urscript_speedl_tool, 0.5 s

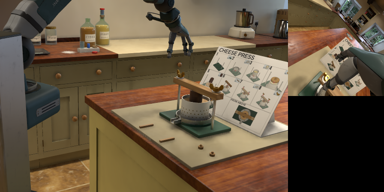R 152 259 1413, 0 100 0, 75 0 66, 88, tips 15 -4 125, 21 99 126, 4 99 125. Base. Camera 530, 1 30 95, 100 -4 0

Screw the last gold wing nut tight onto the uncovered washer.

speedl(in_tool([-0.001, -0.015, -0.008, 0.00, 0.00, 0.00]), a=5)
rq_move(16)
set_thumb([0.000, 0.000, 0.000])
set_index([0.000, 0.000, 0.000])
set_middle([0.000, 0.000, 0.000])
set_base([0.000, 0.000, 0.000])
